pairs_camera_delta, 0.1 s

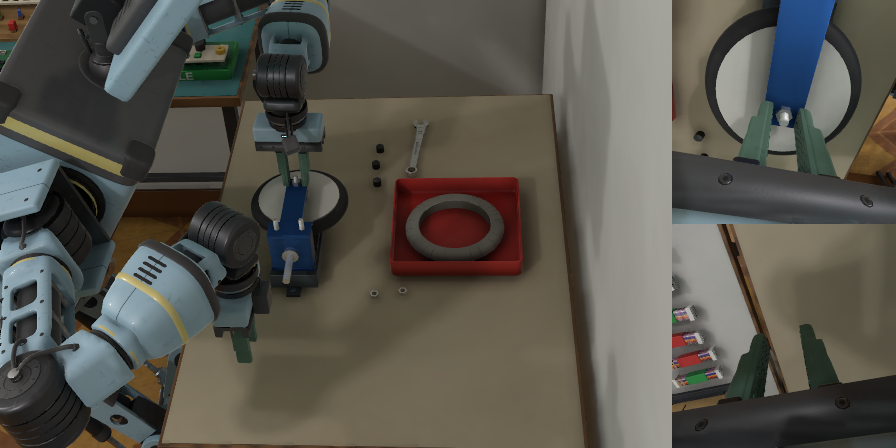R -126 169 1572, 8 75 66, 10 -67 74, 30. L -68 -79 1908, 8 75 66, -99 -2 15, 22. Base. Camera 1322, -9 -75 -66

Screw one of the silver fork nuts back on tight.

R: position x=+0 y=+0 z=+0 | L: position x=+0 y=+0 z=+0 rotation rx=-1.2 ry=-10.3 rz=-9.2 grip=-22 | base forward=+0 left=+0 turn_left=+0.0
